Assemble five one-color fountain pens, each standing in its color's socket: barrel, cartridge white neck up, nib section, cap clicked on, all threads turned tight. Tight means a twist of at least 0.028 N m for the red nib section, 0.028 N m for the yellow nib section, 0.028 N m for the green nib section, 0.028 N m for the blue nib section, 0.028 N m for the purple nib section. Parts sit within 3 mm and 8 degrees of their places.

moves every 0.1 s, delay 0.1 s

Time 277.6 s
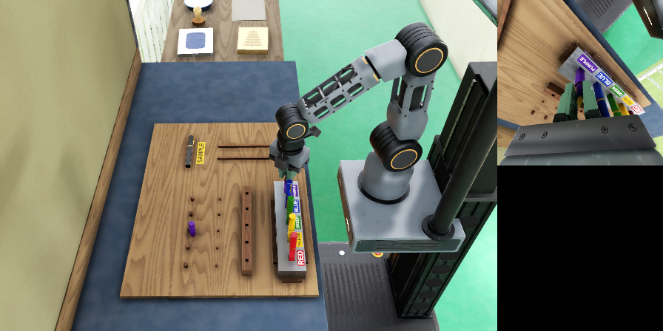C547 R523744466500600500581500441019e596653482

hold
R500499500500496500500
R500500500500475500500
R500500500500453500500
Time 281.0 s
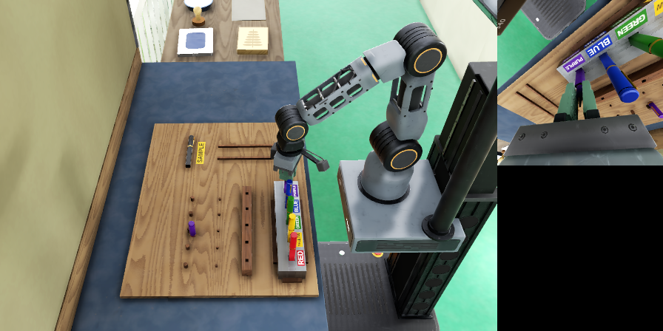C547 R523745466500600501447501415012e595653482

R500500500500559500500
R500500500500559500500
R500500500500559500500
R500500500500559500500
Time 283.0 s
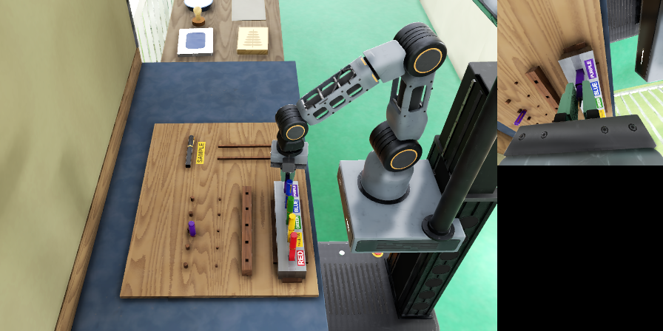C547 R523745466500600500595500468012e596653482

R500500500500534500507
R500500500500513500500
hold
R500500500500495500500
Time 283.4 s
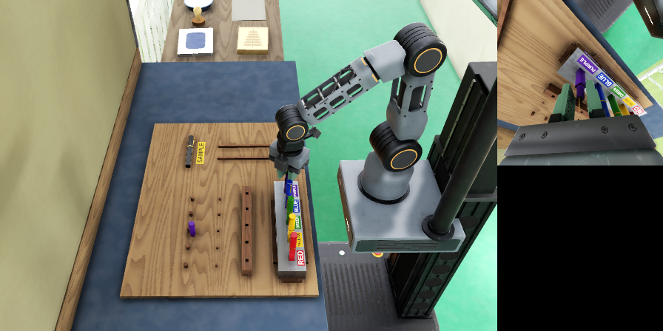C547 R523745466500600500580500440019e596653482

R500500500500474500500
R500500500500453500500
R500500500500443500500
R500500500500441500500
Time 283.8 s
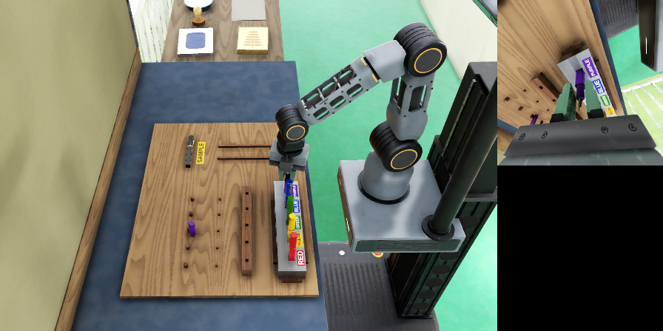C547 R523745466500600500600500495019e596653482

R500500500500440500500
R500500501500440500500
R500500501500441500500
R500500500500441500500
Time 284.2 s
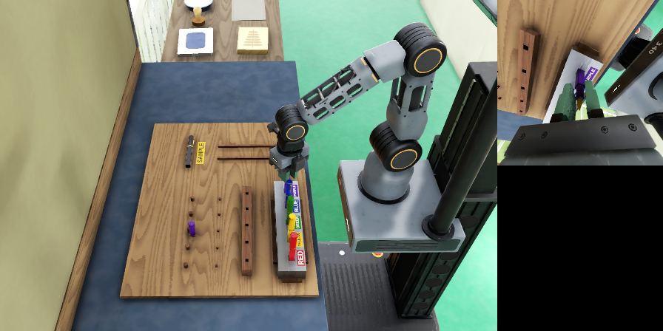C547 R523745466500600500566500575019e596653482

R500500500500441500500
R500500500500441500500
R500500500500440500500
R500500500500440500500
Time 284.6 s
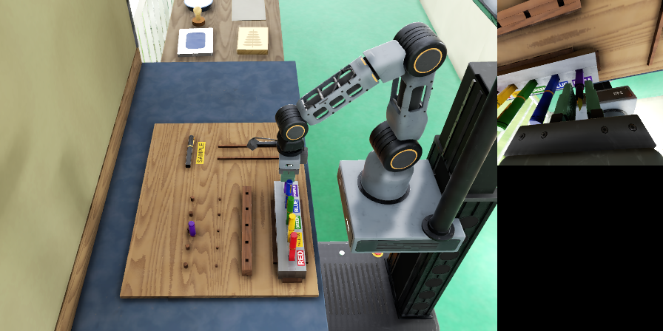C547 R523745466500600500482500598019e596653482

R500500500500441500500
R500500500500441500500
R500499500500441500500
R500499500500440500500
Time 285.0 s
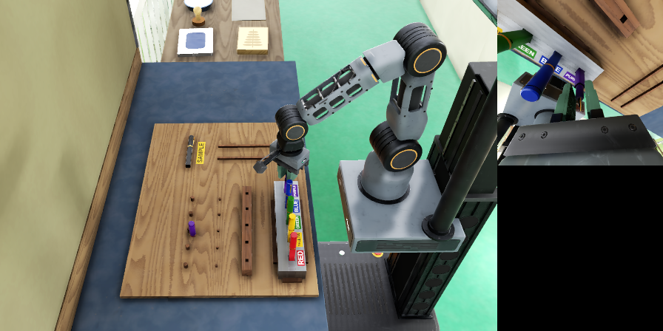C547 R523745466501600500412501548019e595653482

R499500500500440501500
R499500500500441501500
R500500500500441500500
R501500500500440500500
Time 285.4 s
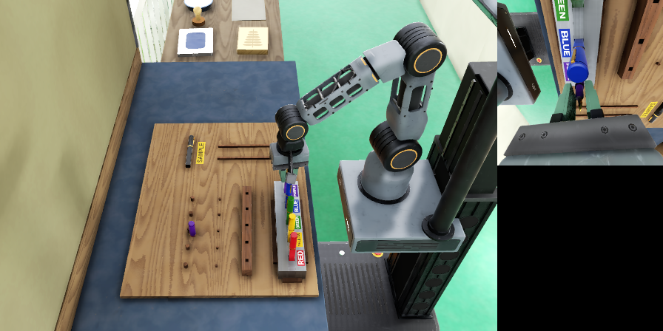C547 R523745466500600500408500461019e595653482

R500500500500441500500
R500500500500445500490
R500500500500465500500
hold
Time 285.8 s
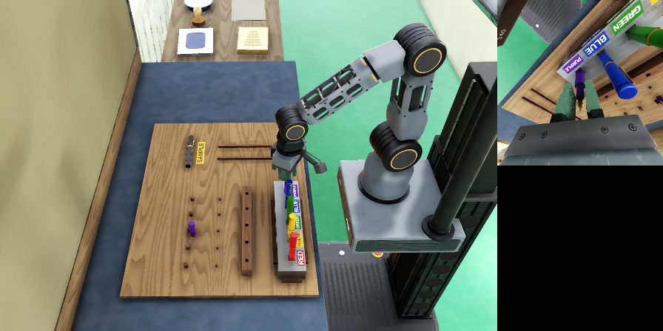C547 R523745466500600500458500409014e595653482

hold
R500500500500500500500
hold
R500500500500500500497
R500500500500500500497
R500500500500500500497
R500500500500500500497
R500500500500500500497
R500500500500504500497
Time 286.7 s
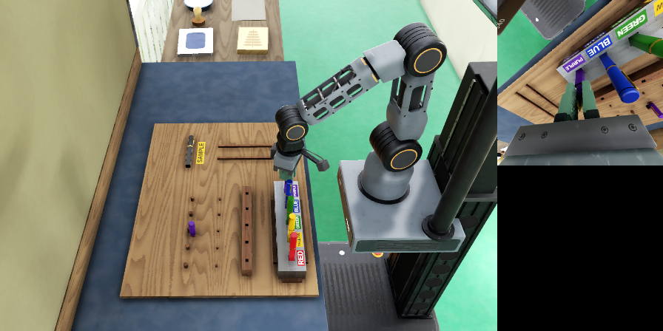C547 R523745466500600500460500408011e596653482

R500500500500525500497
R500500500500547500497
R500500500500557500497
R500500500500560500497
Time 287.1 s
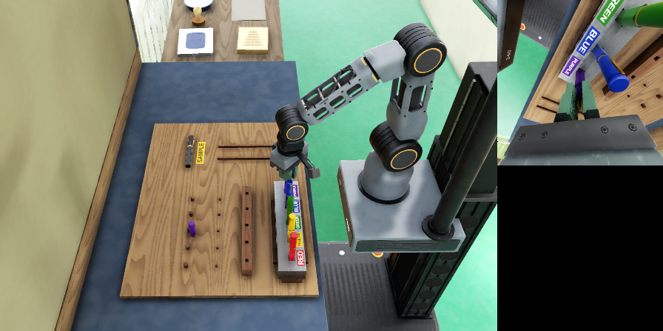C547 R523745466500600500416500446011e596653482

R500500500500560500497
R500500500500559500497
R500500500500559500497
R499500500500560500497
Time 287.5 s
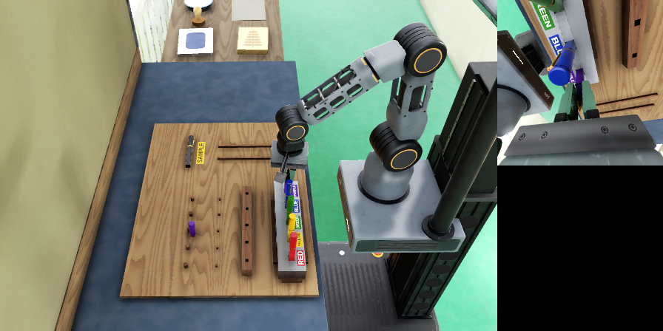C547 R523745466500600500405500532011e596653482

R499500500500560500497
R500500501500559500497
R500500500500559500497
R500500500500560500497
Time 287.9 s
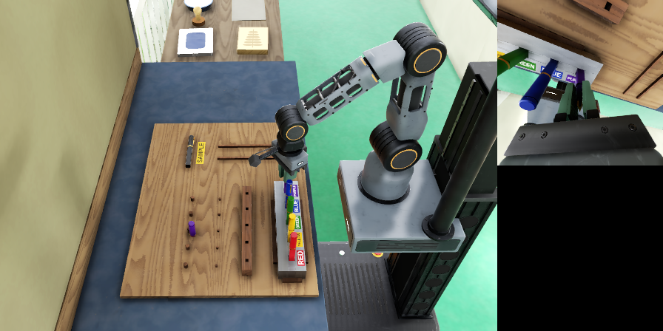C547 R523745466500600500466500594011e595653482

R500500500500559500497
R500500500500559500497
R500500500500560500497
R500500500500560500497
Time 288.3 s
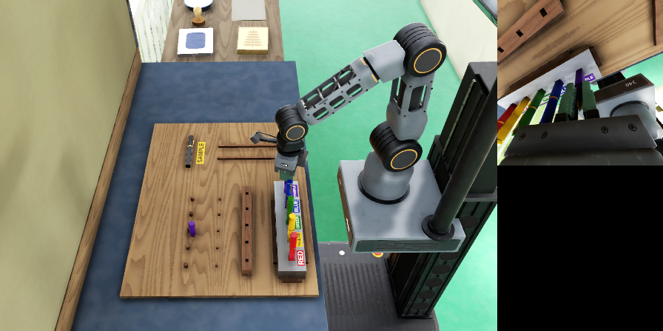C547 R523745466500600500552500585011e595653482

R500500501500559500497
R500500501500559500497
R500500500500559500497
R500500500500559500497
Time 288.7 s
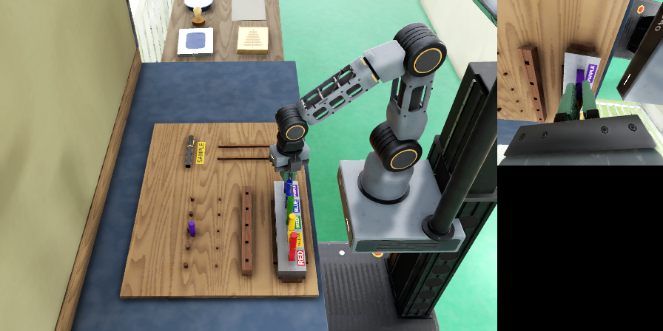C547 R523745466500600500599500513011e595653482

R500500500500560500497
R500500500500556500508
R500500500501534500500
R500500500501512500500
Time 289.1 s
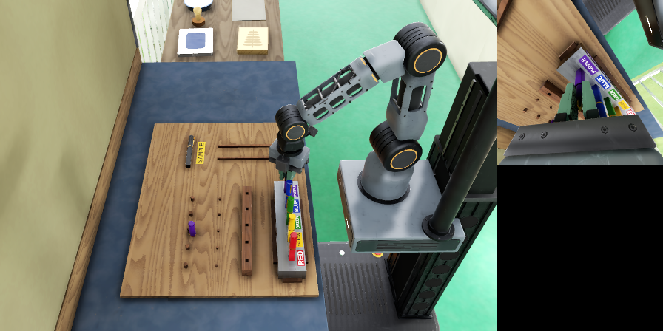C547 R523745466500600500582500442011e595653482

R500500500500502500500
hold
hold
R500500500500496500500
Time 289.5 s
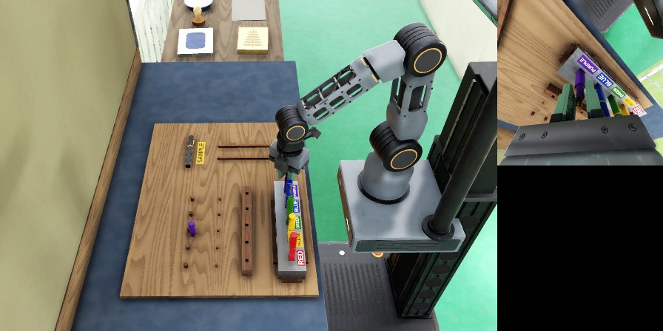C547 R523745466500600500581500441019e595653482

R500500500500475500500
R500500500500453500500
R500500500500443500500
R500500500500441500500
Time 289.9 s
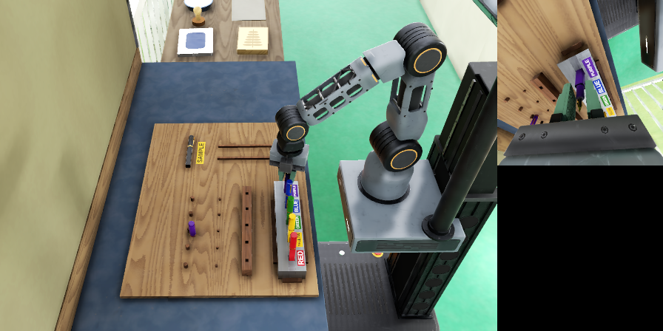C547 R523745466500600500600500495019e595653482

R500500501500440500500
R500500501500440500500
R500500500500440500500
R500500500500441500500
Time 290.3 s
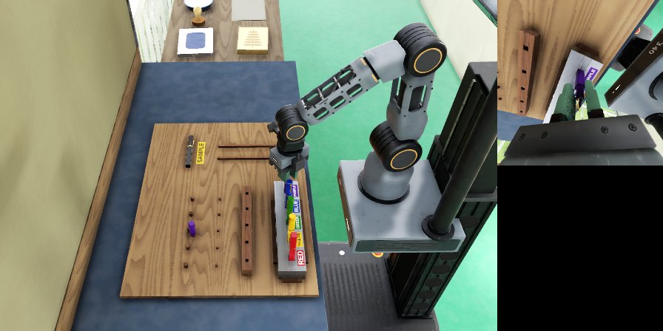C547 R523745466500600500566500575019e596653482

R500500500500441500500
R500500500500441500500
R500500500500440500500
R500500500501440500500
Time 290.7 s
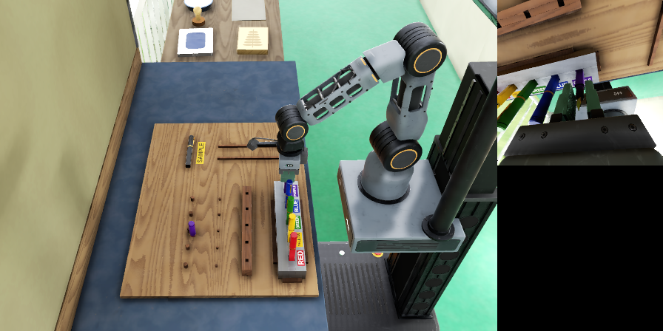C547 R523745466500600500482500598019e595653482

R500500500501441500500
R500500500500441500500
R500500500500441500500
R500500500500441500500
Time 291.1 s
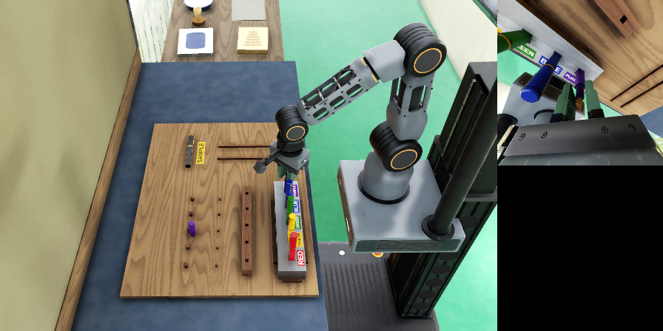C547 R523745466500600500412500548019e595653482

R500500500500440500500
R500500500500440500500
R500500500500441500500
R500500500500441500500
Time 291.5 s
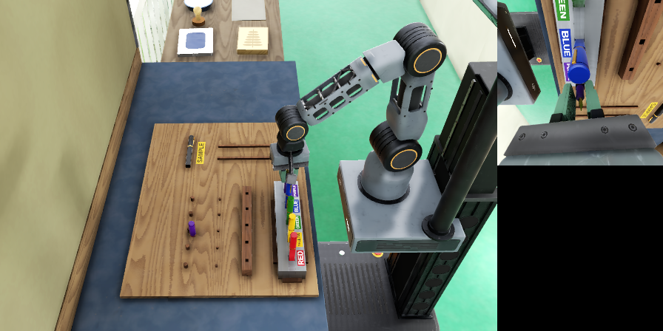C547 R523745466500600500408500461019e595653482

R500500500500441500500
R500500500500445500489
R500500500500465500500
R500500500500487500500
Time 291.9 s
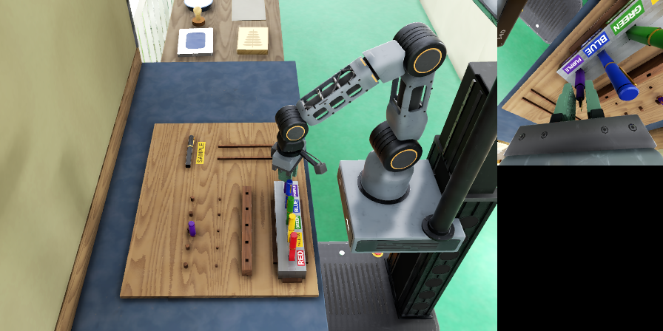C547 R523745466500600500458500409017e595653482

hold
hold
hold
R500500500500500500497
R500500500500500500497
R500500500500500500497
R500500500500500500497
R500500500500500500504
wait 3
R500500500500525500500
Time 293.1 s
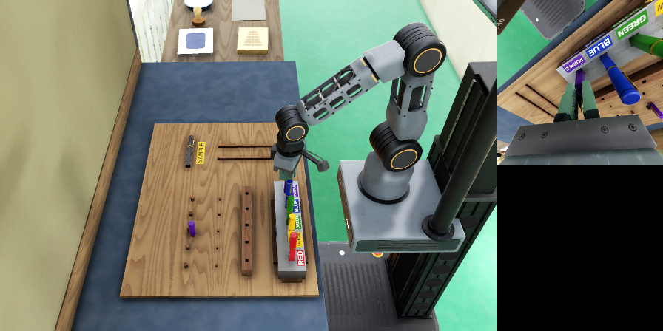C547 R523745466500600500460500408011e595653482

R500500500500549500500
R500500501500557500500
R500500501500558500500
R500500500500558500500
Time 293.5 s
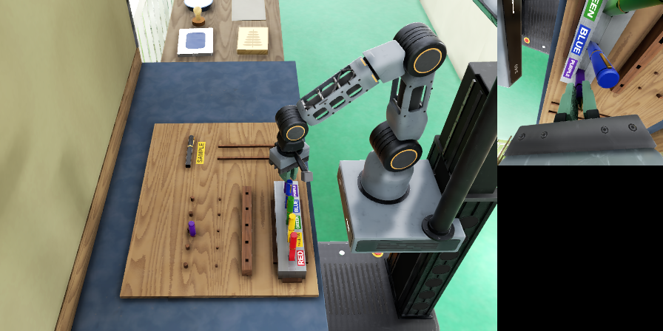C547 R523745466500600500406500465011e595653482

R500500500500558500500
R500500500500558500500
R500500500500558500500
R500500500500558500500
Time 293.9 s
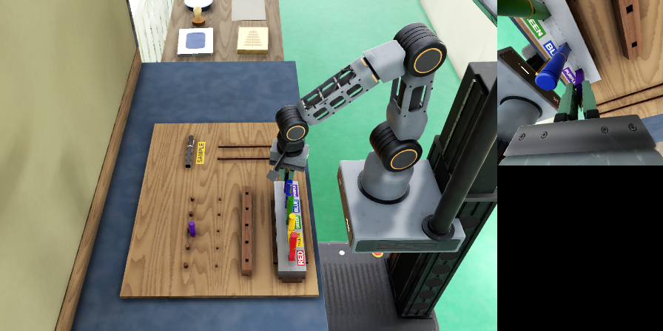C547 R523745466500600500413500549011e596653482

R500500500500558500500
R500500500500558500500
R500500500500558500500
R500500500500558500500
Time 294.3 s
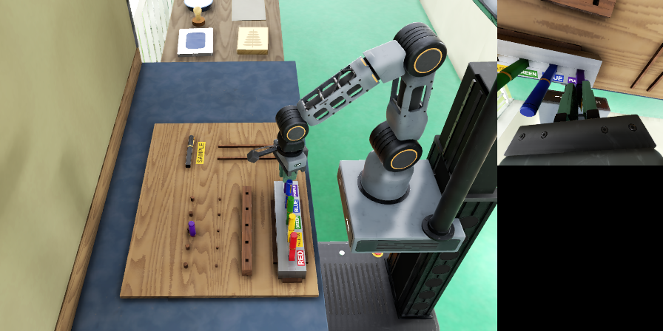C547 R523745466500600500482500598011e595653482

R500500501500558500500
R500500501500558500500
R500500500499558500500
R500500500500558500500
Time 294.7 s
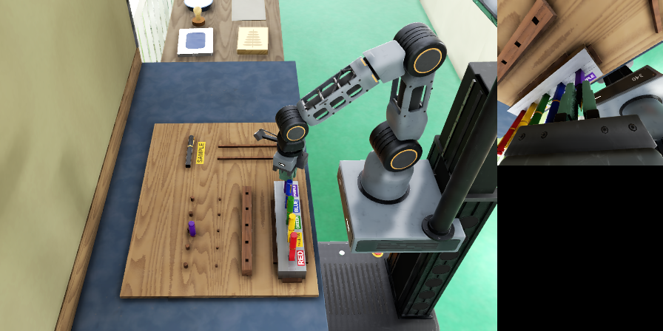C547 R523745466500600500564500577011e595653482

R500500500500558500500
R499500500500558500500
R500500501500558500500
R500500500500558500500
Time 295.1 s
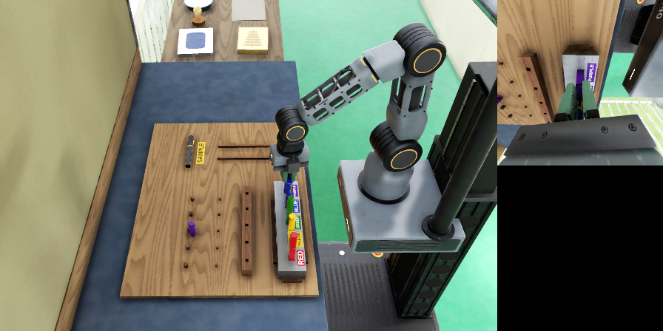C547 R523745466500600500600500500011e595653482

R500500500500559500500
R500500500500559500500
R499500500500555500515
R499500500500534500500
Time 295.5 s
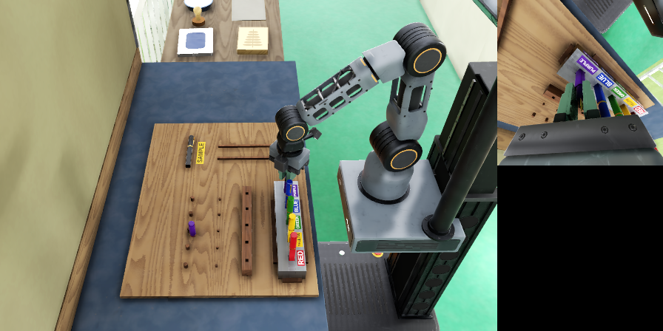C547 R523745466501600500566500425012e595653482

R499500500500512501500
R500500500500503501500
hold
hold
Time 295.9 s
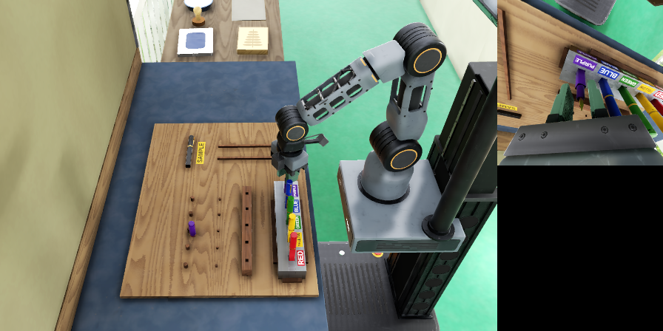C547 R523745466500600500557500418027e595653482

hold
hold
R500488500
R500476500
R500470500
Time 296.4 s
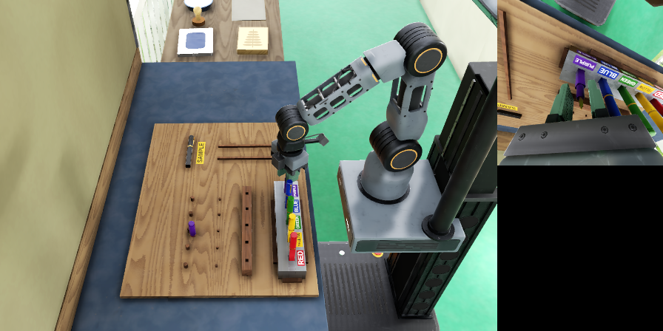C547 R523742466500600500557500418027e598653482

R498472500
R488482495
R476492489
R463500483
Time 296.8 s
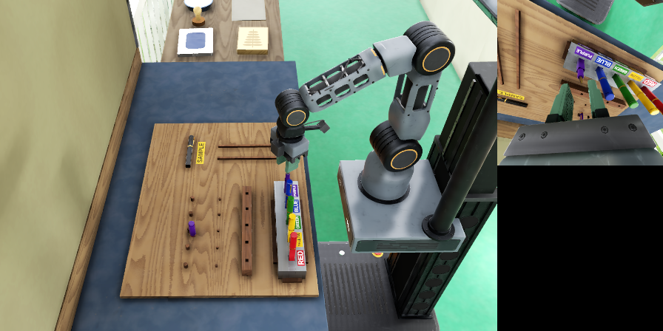C547 R520732464500600500557500418027e596653482

R455505479
R453508478
R452510478
R452511478500500500500
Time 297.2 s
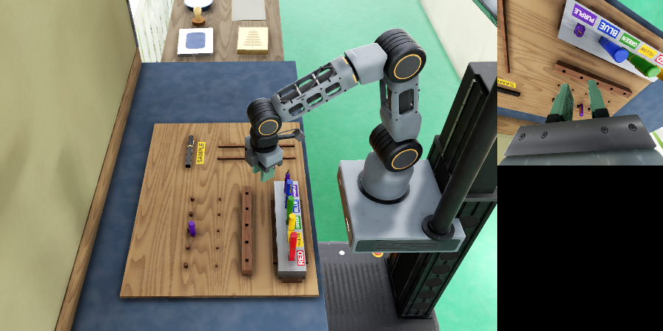C547 R500734456500600500557500418027e575657476

R453512478
R453514478
R453515478
R453517479
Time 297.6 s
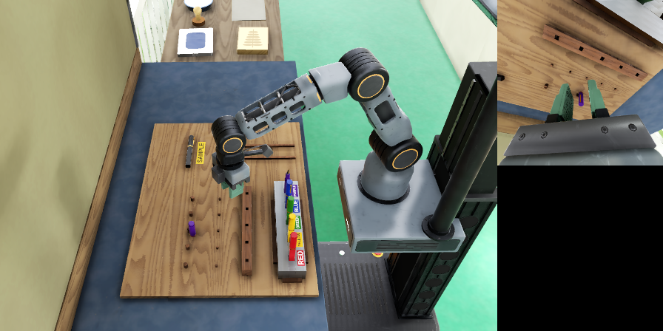C547 R480740446501600501557500418027e555668469

R455519479
R459522481
R465523484
R478521490
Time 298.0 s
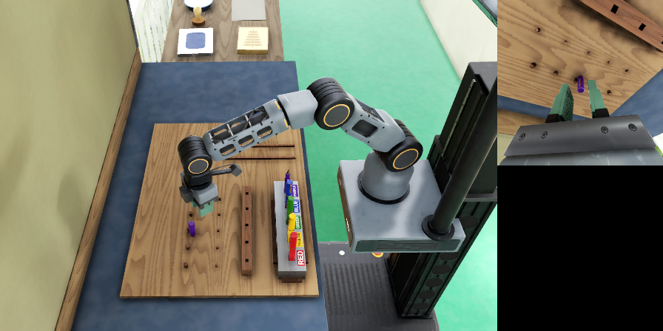C547 R461749438501600501557500418027e539685463

R489518495
R496510498
hold
hold
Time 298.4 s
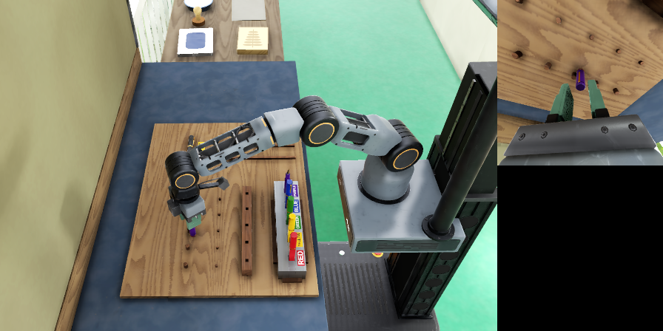C547 R457755436500600500557500418027e536690461

hold
hold
R501506500
R501512500
R501515500
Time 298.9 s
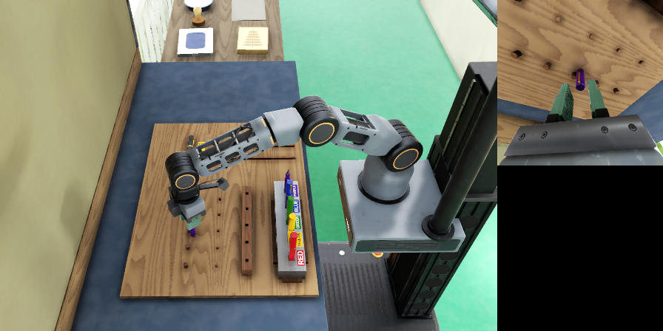C547 R457756436500600500557500418027e536690461

R500515500
R500512500
R500509500
R500505500
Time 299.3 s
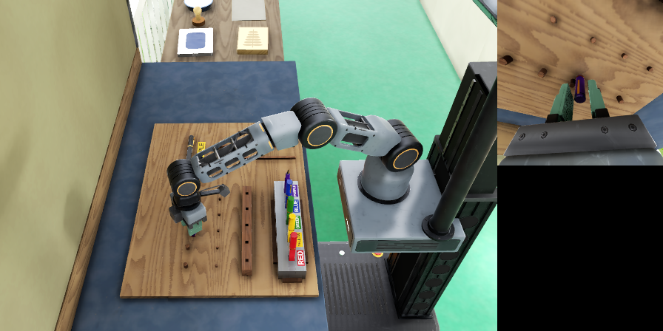C547 R457762435500600500557500418027e535691461

hold
hold
R500500501500500500473
hold
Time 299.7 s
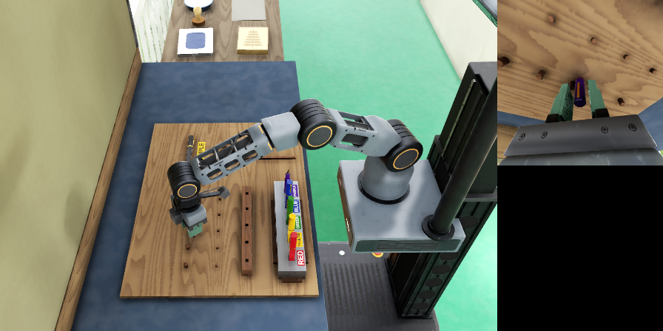C547 R457763436500600500557500418027e535692461

hold
hold
hold
hold
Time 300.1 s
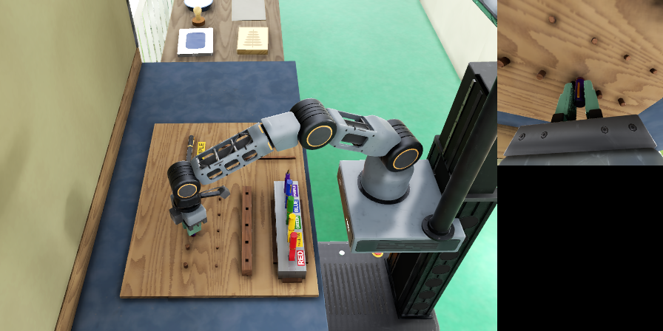C547 R457763436500600500557500418016e535692461

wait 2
R503488501
R508476503
R519468509
R529466514
